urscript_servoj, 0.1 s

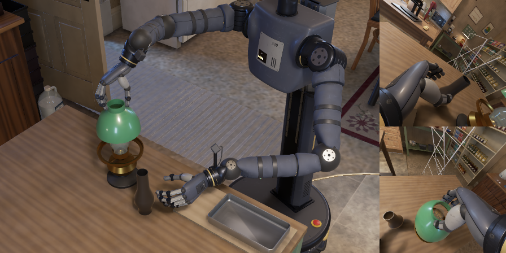R joints 93 15 -71 64 -126 81 -108, 730 -99 324, 11 28 -95, 93 -36 0, 52, tips 15 12 124, 21 80 125, 4 80 125, -12 73 122, -28 75 109. L joints 35 37 -47 86 -15 -21 150, 707 141 134, 61 -76 -23, -78 -63 0, 56, tips 15 -11 124, 21 -82 125, 4 -82 125, -12 -83 122, -28 -85 109. Torso joints 686. Camera 1307 1133 1288, -45 -64 -62, -82 58 0
servoj([1.6169, 0.2638, -1.2451, 1.1100, -2.2063, 1.4068, -1.8896]) # right
rq_move(116) # right
set_thumb([0.015, 0.012, 0.124]) # right
set_index([0.021, 0.080, 0.125]) # right
set_middle([0.004, 0.080, 0.125]) # right
set_ring([-0.012, 0.073, 0.122]) # right
set_little([-0.028, 0.075, 0.109]) # right
servoj([0.6073, 0.6471, -0.8242, 1.5030, -0.2701, -0.3679, 2.6206]) # left
rq_move(105) # left
set_thumb([0.015, -0.011, 0.124]) # left
set_index([0.021, -0.082, 0.125]) # left
set_middle([0.004, -0.082, 0.125]) # left
set_ring([-0.012, -0.083, 0.122]) # left
set_little([-0.028, -0.085, 0.109]) # left
set_torso([0.686])

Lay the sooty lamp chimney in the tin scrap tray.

servoj([1.6188, 0.2645, -1.2443, 1.1112, -2.2053, 1.4089, -1.8902]) # right
rq_move(156) # right
set_thumb([0.017, 0.041, 0.118]) # right
set_index([0.020, 0.062, 0.122]) # right
set_middle([0.006, 0.067, 0.121]) # right
set_ring([-0.012, 0.072, 0.122]) # right
set_little([-0.028, 0.074, 0.109]) # right
servoj([0.6066, 0.6465, -0.8230, 1.5017, -0.2711, -0.3668, 2.6205]) # left
set_thumb([0.014, -0.011, 0.124]) # left
set_index([0.021, -0.082, 0.126]) # left
